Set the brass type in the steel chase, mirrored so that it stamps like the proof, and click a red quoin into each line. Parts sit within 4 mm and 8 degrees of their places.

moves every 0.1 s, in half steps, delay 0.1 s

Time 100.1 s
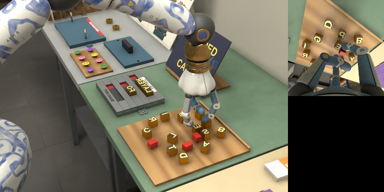C533 R527659465500600500543500410036t500528603i522513647m479512647e453564452

R501522502
R500522500
R500516500
R500510500
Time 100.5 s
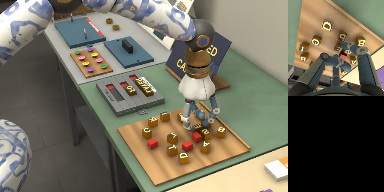C533 R527664466499600500542500409036t500529603i522513647m479512647e455566453

hold
hold
hold
Ri495497500m505497500
hold
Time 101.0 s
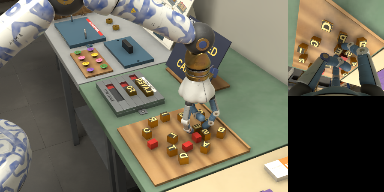C533 R527665466499600500542500409036t500528603i522513647m479512647e455567453

hold
Ri498498499
Ri497498498m503499499
Ri495498498m504498499
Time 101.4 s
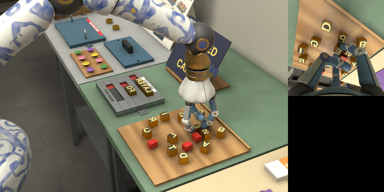C533 R527665465500600500542500409030t500528603i518510647m482510647e455567453

Ri494498497m505498498
Ri493499497m506498498
Rm507499497
Ri493500498
